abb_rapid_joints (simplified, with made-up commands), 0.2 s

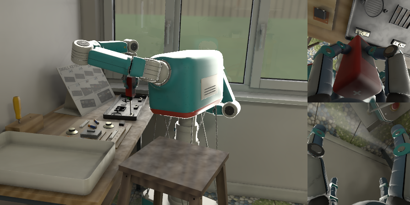R joints -31 6 -16 133 0 -98 0, 153 -253 553, -2 2 -100, 99 13 -2, 126, tips 0 -73 123, 72 0 123, 0 72 123, -72 0 123. L joints 96 59 -62 140 -71 90 105, 276 155 916, 0 -2 -100, 100 4 0, 35, tips 0 23 122, 25 0 122, 0 -25 122, -23 0 122. Torso joints 312. Base. Camera -739 1339 1291, 56 -78 -29, -81 -59 3
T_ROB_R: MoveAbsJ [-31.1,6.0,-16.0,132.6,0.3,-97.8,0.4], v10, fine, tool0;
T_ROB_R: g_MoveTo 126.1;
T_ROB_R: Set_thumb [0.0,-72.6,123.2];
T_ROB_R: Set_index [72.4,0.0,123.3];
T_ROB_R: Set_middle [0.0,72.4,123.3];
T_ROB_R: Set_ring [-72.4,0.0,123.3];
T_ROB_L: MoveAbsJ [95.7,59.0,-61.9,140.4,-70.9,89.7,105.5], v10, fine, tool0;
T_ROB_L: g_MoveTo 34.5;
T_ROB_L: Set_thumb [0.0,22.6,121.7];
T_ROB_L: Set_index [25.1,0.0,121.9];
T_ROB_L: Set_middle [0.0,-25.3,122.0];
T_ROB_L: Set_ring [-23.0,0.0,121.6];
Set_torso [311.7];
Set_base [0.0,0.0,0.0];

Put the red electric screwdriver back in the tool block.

T_ROB_R: MoveAbsJ [-31.1,6.1,-16.0,132.5,0.3,-97.8,0.4], v10, fine, tool0;
T_ROB_L: MoveAbsJ [97.0,59.2,-60.8,139.7,-68.9,90.4,105.7], v50, fine, tool0;
T_ROB_L: g_MoveTo 19.6;
T_ROB_L: Set_thumb [0.0,-12.4,95.3];
T_ROB_L: Set_index [-20.9,0.0,82.7];
T_ROB_L: Set_middle [-2.5,21.7,81.9];
T_ROB_L: Set_ring [21.0,0.0,82.6];
